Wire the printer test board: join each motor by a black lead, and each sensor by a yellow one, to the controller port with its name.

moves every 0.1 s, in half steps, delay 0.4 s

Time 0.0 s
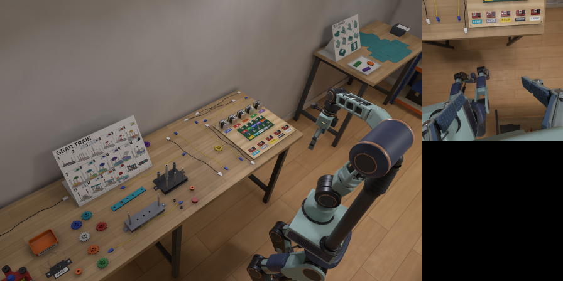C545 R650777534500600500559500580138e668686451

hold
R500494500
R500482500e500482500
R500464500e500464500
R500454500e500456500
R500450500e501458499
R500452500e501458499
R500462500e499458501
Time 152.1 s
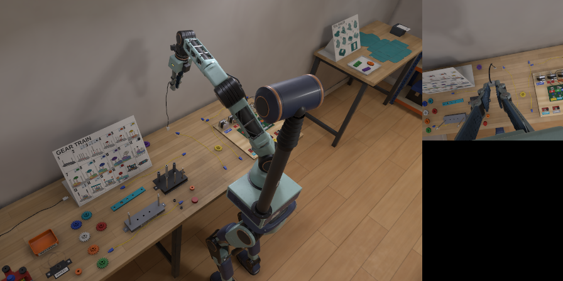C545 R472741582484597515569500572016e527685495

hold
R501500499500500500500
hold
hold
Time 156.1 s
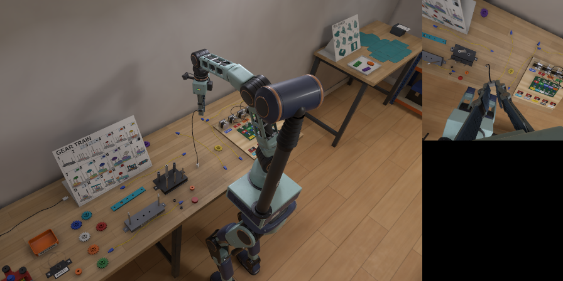C545 R506759555508600498522500598016e549672484

R548568578512524532500
R552560585516528534500
R553554592518530535500
R555550595521530535500
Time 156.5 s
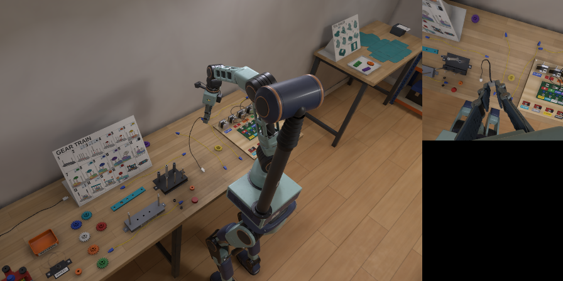C545 R515777563491600502531500595016e553671488

R558550595522530534500e495520579
R557548591522530528500
R552548585523526525500
R546550579519522521500
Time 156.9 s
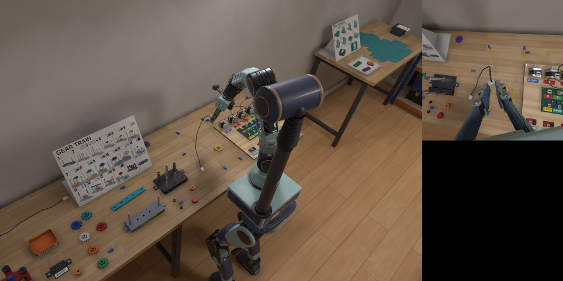C545 R526791581469594517549501587016e554672499

R543548572517518517500
R536546562515514514500
R530544551512512511500
R523540541508508506500
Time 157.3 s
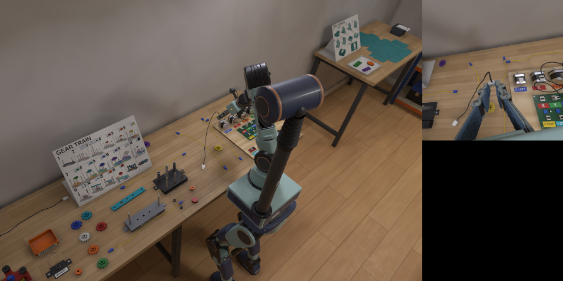C545 R540804601456580540567501574016e551681523

R518536529505504503500
R514530522
R512526516
R508522512
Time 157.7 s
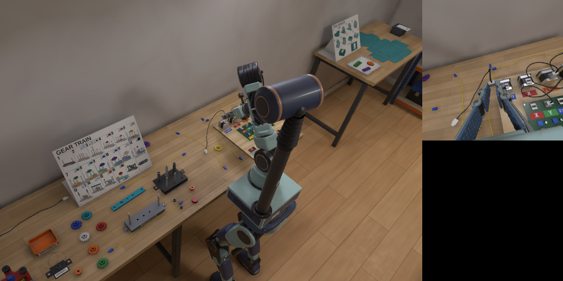C545 R548814613454572551574500567016e549692538

R505518509
R502510506
R503506503
hold
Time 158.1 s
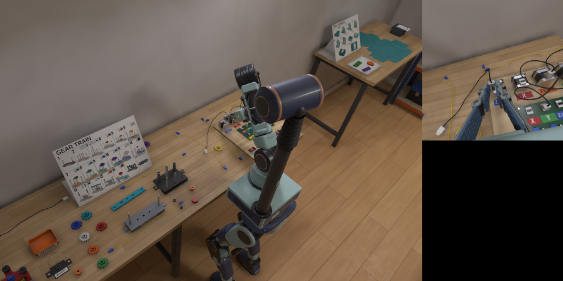C545 R551820617453571553575500566016e548698544

hold
hold
hold
hold
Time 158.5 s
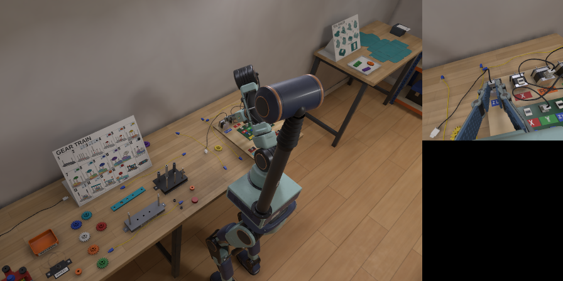C545 R552822618453571553575500566016e548700546

hold
hold
hold
hold
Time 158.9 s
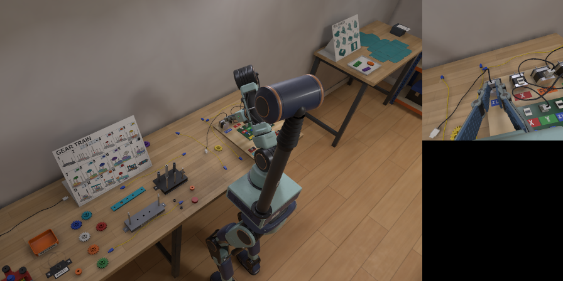C545 R552822618454571553575500566016e548700546

hold
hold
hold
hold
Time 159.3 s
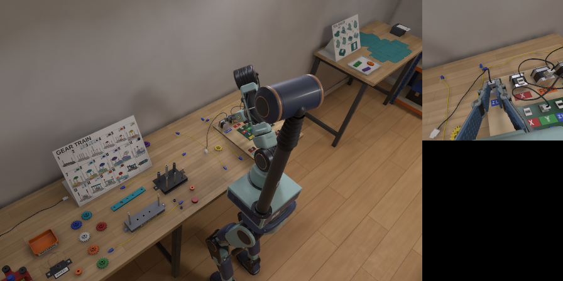C545 R552822618454571553575500566016e548700546

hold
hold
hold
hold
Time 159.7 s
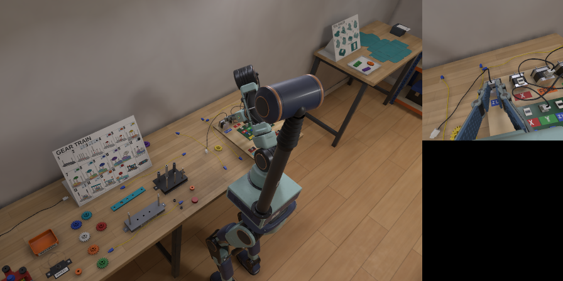C545 R552822618453571553575500566016e548700546

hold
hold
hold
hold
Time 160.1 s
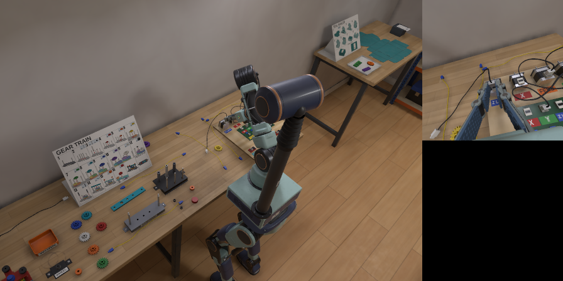C545 R552822618454571553575500566016e548700546

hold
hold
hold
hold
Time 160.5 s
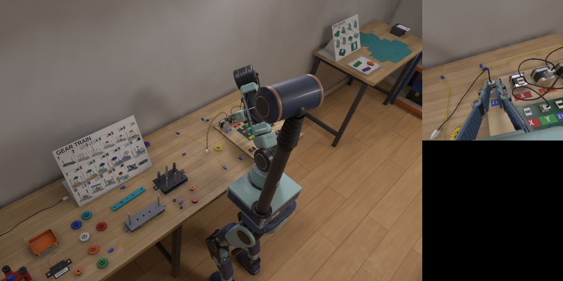C545 R552822618453571553575500566016e548700546

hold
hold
R500510503
R501518504499502499500
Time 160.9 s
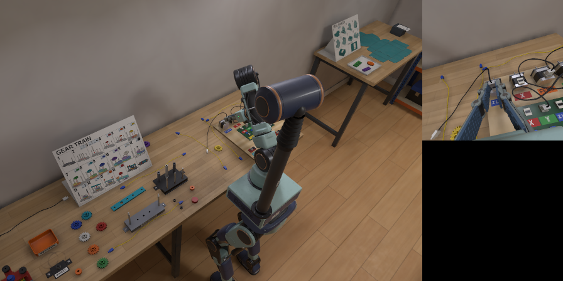C545 R552822618454571553575500566016e548700546

R500518503
R500512500
R500510500
R500508500
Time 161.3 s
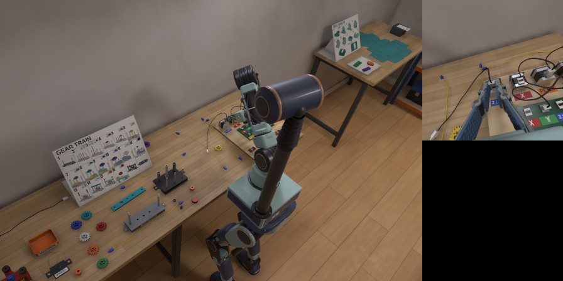C545 R552824618454571553575500566016e548701547

R500508500
R501510499
R501512499
R501514499
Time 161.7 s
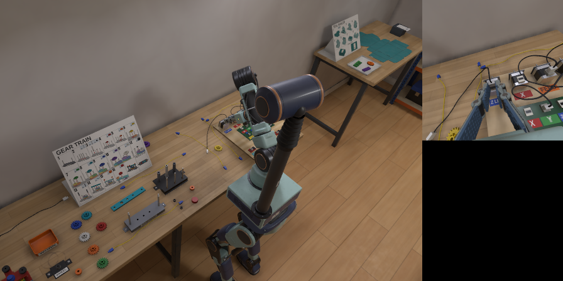C545 R552826619454572553575500566016e547703548

R501516499
hold
R500514500
hold
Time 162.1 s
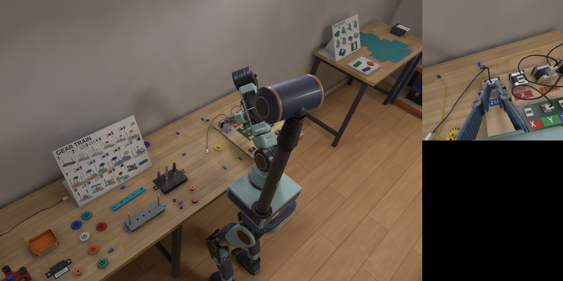C545 R552827619454571553575499566016e547704549

hold
R500520500
R501526501
R503530500
R503528500
R503526500
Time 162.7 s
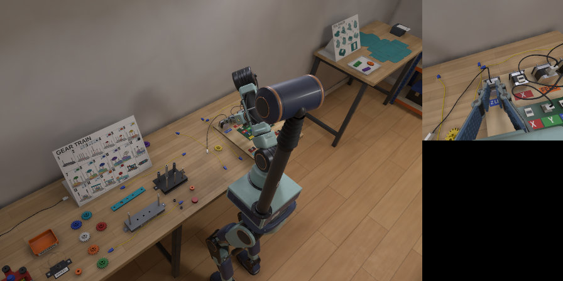C545 R552827618453570554575499566016e548705549

R503524500
R503514500
R501506501
R501500501
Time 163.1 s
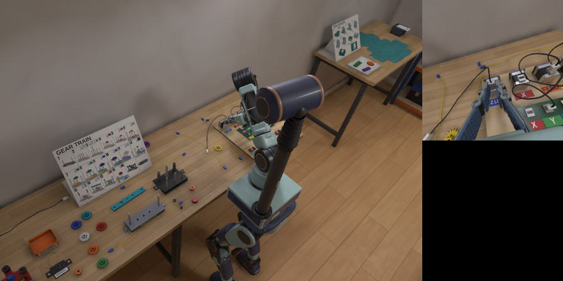C545 R552829618453570554575499566016e547706551

R501496501
hold
R503496500
hold
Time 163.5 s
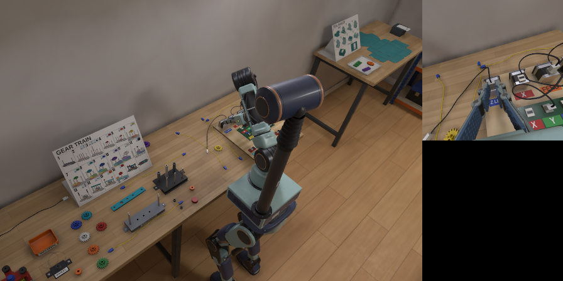C545 R552828618454571553575499566016e547705550

hold
R501498501500500500510
R500500500
hold
R500500497
R505496493
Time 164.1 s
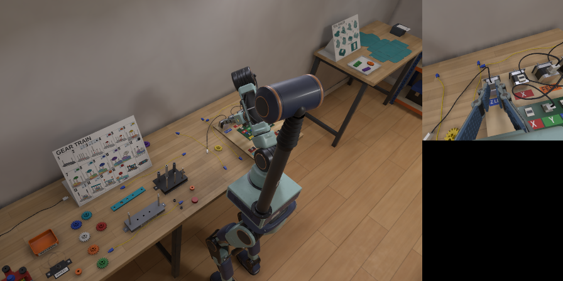C545 R552828619454572552575499566016e547705549

R512492487
R521484476
R532474466500500500506
R539456457
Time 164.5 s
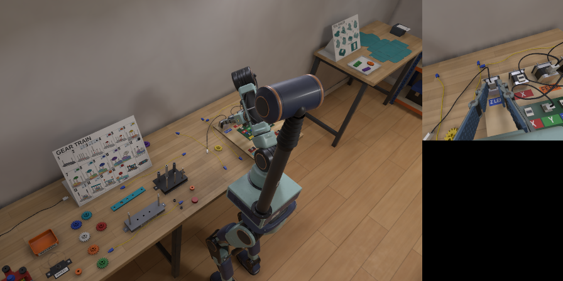C545 R552828619454572552575499566026e547705549

R541446453
R535450461
R524464473
R512482487
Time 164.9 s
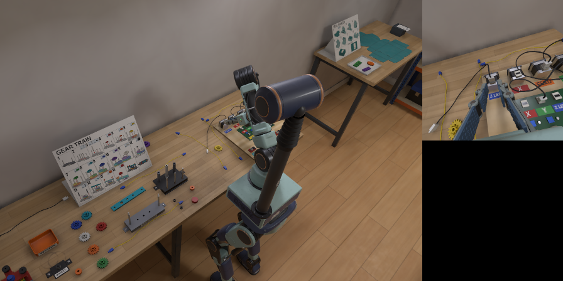C545 R556825614455572553575499566026e549701547

hold
hold
hold
R494502500496504498500
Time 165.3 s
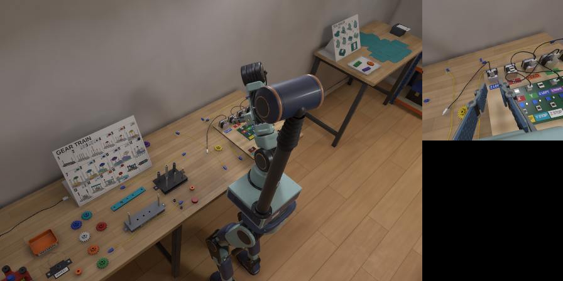C545 R564814605455572553575499566032e555691539

R487502498491508492500
R476504494482514486500
R466504492474522480500
R465504491471524480500e481470442
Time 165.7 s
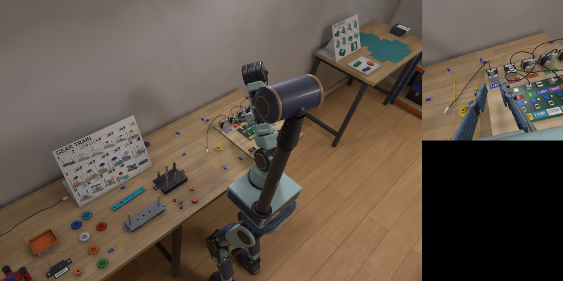C545 R564814605454572553575500566032e555691539

R465504491473522481500e491478457
R469504493473522484500
R468504494471522486500
R468506491468522485500
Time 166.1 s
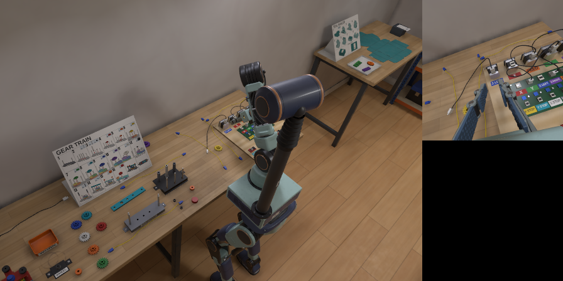C545 R559815604466582547582501557032e550686531

R468508488465522485500
R464506487461524484500
R456506483453528483500
R449508481444532483500e431596546
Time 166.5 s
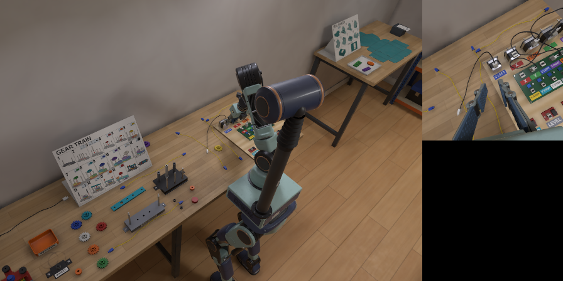C545 R552815602483593533590501543032e545684524

R449510479440532487500e459600568
R448508474438532491500
R446508473438530496500
R449510473441530499500
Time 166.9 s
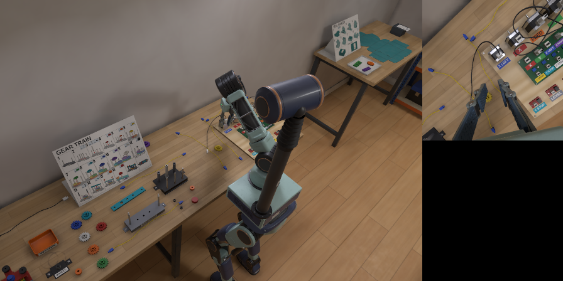C545 R542816600499600501597500524032e523703527

R455516473445528504500
R462522472453522507500
R470532476464518508500
R480538480478512506500
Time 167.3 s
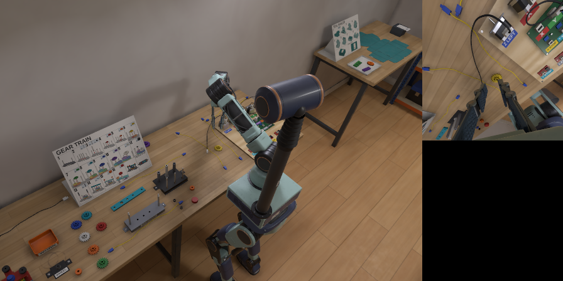C545 R530818595502590457600498501032e524723545

R491540487490506504500e519526521
R495534491
R499524496500502503500
R499514496
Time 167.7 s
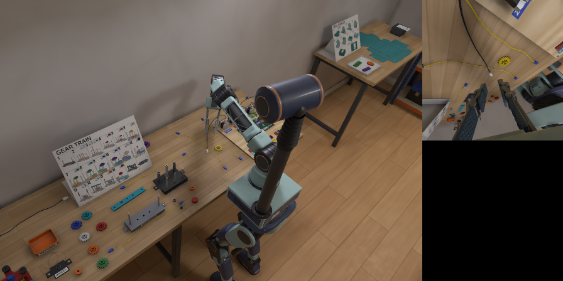C545 R523824589492573432599499487032e530738556

hold
R500502500
hold
hold
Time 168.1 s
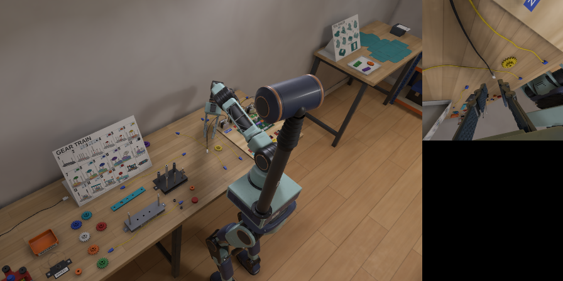C545 R522830587490571430599500485032e531740558

hold
R499508493500496500500
R498516483497490500500
R495530470497484500500
R494540463497480500500
R495540461497482500500
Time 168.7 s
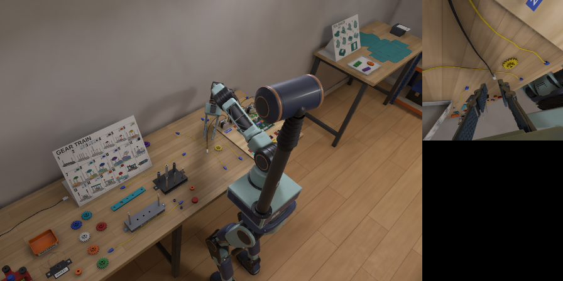C545 R522831587489571430599500485032e531740558

R498538467499488501500
R500530479500494500500
R501522486
R500514492
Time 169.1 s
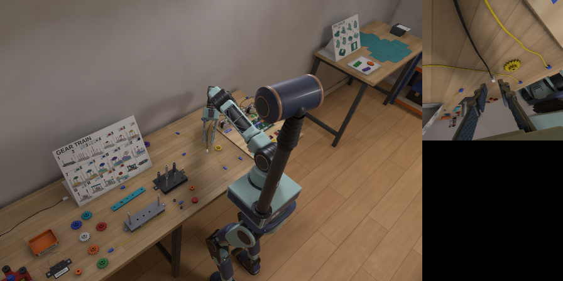C545 R521838580498569428600500497032e526744555

R502508496
hold
R499508496500500500468
hold
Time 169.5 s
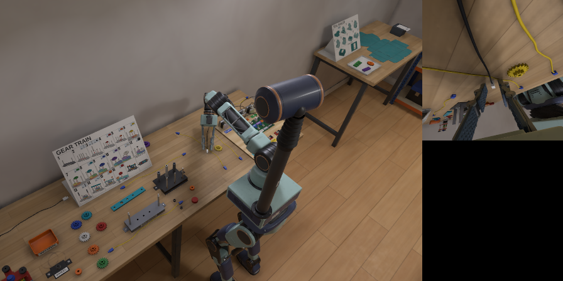C545 R521843576501569428600500502032e525745554

hold
hold
hold
R497506497500502503500
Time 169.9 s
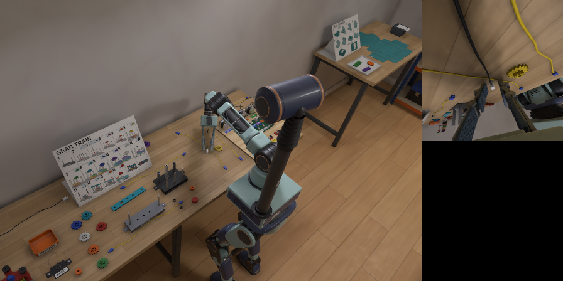C545 R521844576502569428600499502032e524746554

hold
hold
hold
hold
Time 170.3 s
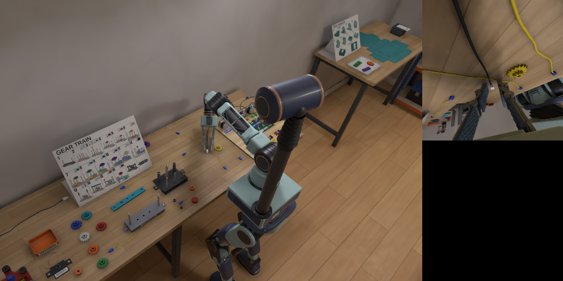C545 R521844576502569428600499502023e524746554

hold
hold
R499496501500500500500
R503484503
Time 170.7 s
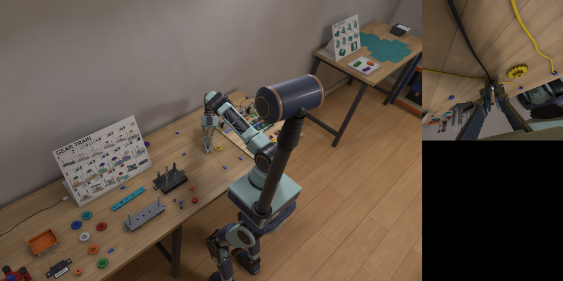C545 R521844575502569428600499501008e524745554

R505468506503502500500
R509452513507504499500e495458486
R514438522517508498500
R524428527528514499500
R547430528540522497500
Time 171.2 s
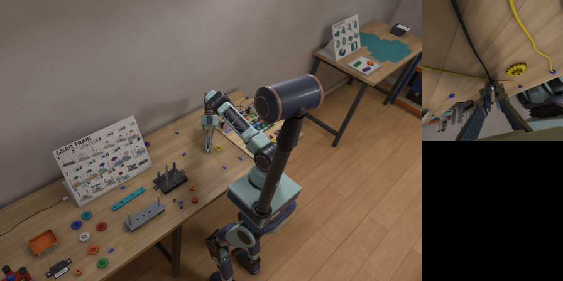C545 R522842576501569428600499501008e525744554

R568440525548526494500e501378429
R590454517551528492500e505388421
R607466509553530487500e510400418
R618476513550530485500e514420429
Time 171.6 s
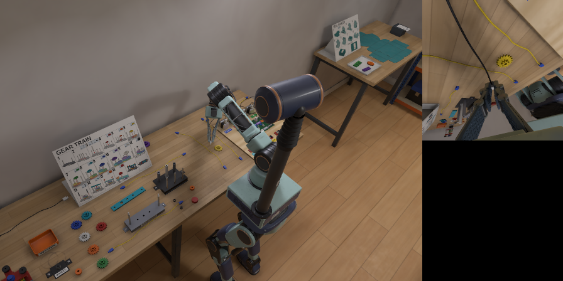C545 R526828581496580441600499492008e524729549

R621480521549530480500e513440440
R615486539548530476500e505464455
R609490559550530475500e495484470
R596492581550530472500e478510487
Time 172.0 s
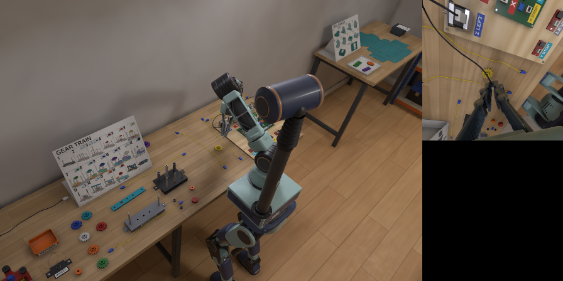C545 R547818584492597477595501470008e526704533

R581496597547530469500e460536501
R562502611546530464500e437570511
R545508620546530462500e418608517
R529516611542526466500e414634518
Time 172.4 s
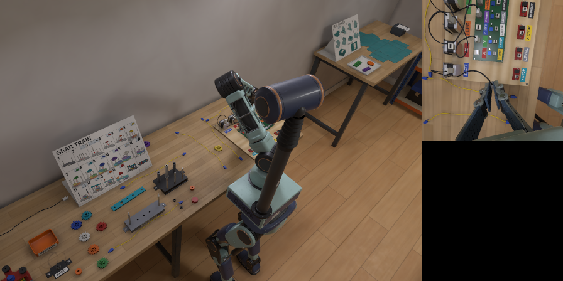C545 R573814595510598518585500447008e527695523

R519522596534520469500
R516530572524514479500
R511542549515508487500
R510548529507502493500
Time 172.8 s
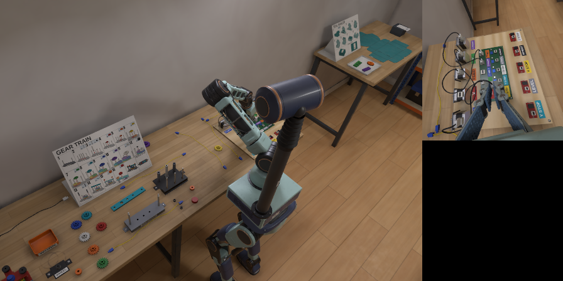C545 R584815616537584539573499431008e516708525

R506550516
R507544507500500500500
R505536506
R504526504
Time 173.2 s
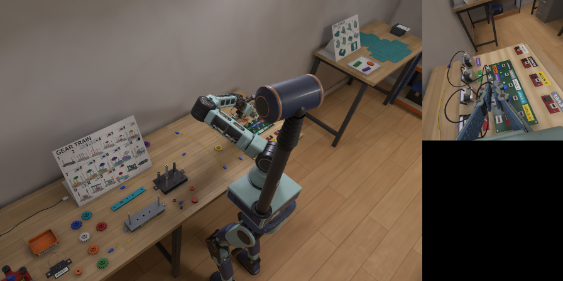C545 R588821629553571546566500425008e505735529

R503514503
R500508500
hold
R499500501
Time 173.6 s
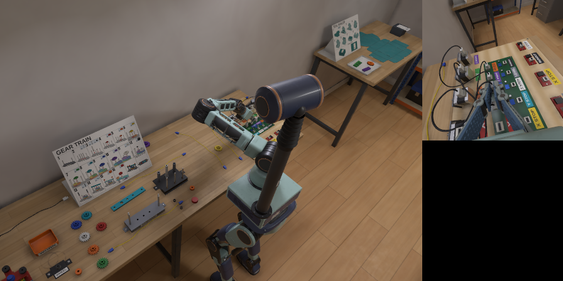C545 R589829631553571547566500425008e506741533

hold
hold
hold
R494500502496498501500
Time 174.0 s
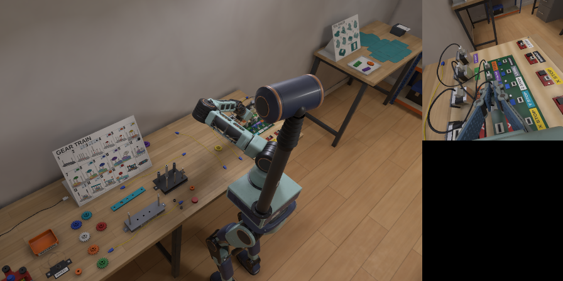C545 R589831631553571547566500425008e507741535

R490500506494498502500
R493498507494500502500
hold
R500502500
R501506499
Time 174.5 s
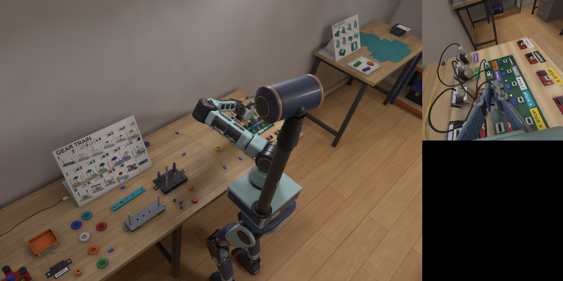C545 R589831632552572546567499425008e507741535

R500508500
R500508500
R500508500
R500510500
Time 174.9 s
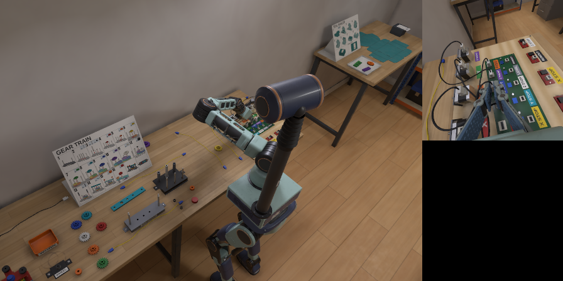C545 R588831633552573544567498425008e508742535

R500512500
R500516500
hold
hold
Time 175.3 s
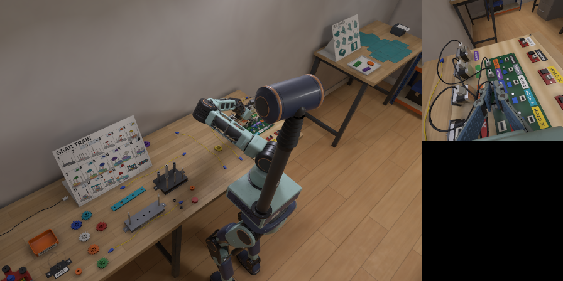C545 R588832633552573544567498425008e507743536

R501504501500498506500
R504492502501498510500e520456514
R503492503501500510500e518464511
R501496501e507488505
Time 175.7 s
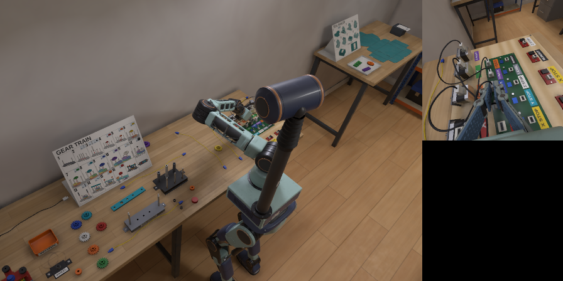C545 R588832633552572545567498425008e507743535

R499504499e501500501
R500506500
R500508500
R500510500
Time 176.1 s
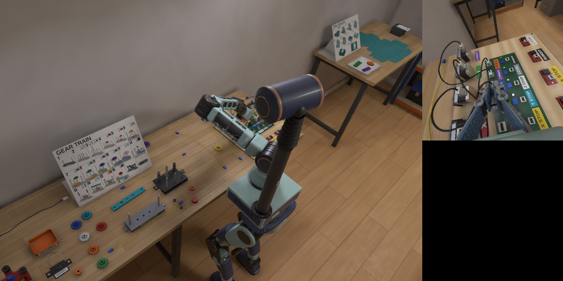C545 R588831633548575546567502426008e510737537

R500514500
R500516500
R501518501
hold
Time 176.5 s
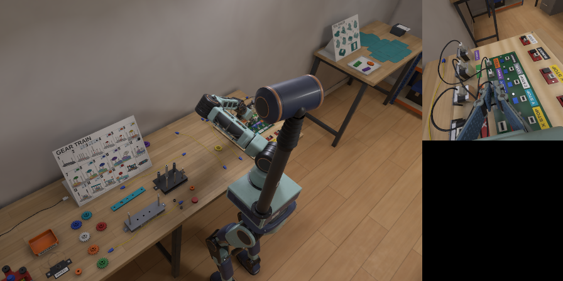C545 R588832633548574546567502426008e510737537

hold
R501506501500500497500
R501498501505500493500
R503496500
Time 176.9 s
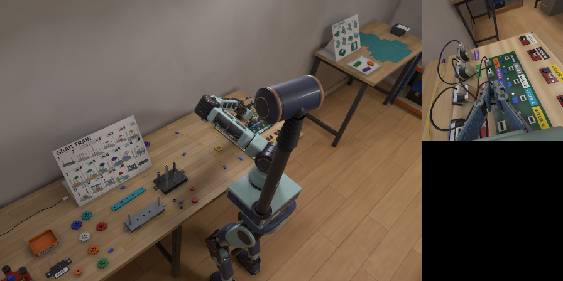C545 R588832632549574547567503426008e510738537

R503498500
R501504501
R499508501
R499510501
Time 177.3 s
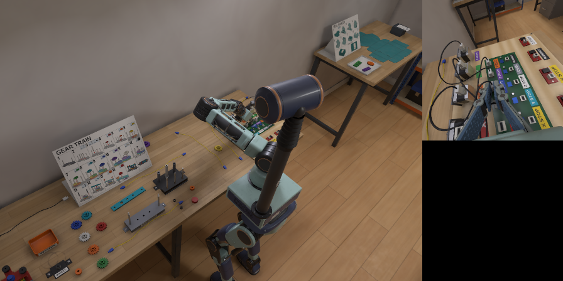C545 R588832632551571548567502426008e508740535

R497514500
R497516500
R499520501
hold
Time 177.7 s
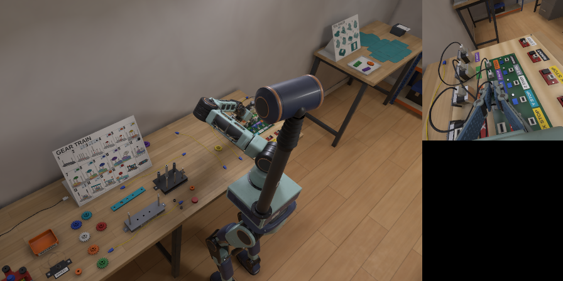C545 R588832632551571548567502426008e508741536

hold
R500504500499500501500
R500486500
R499466499
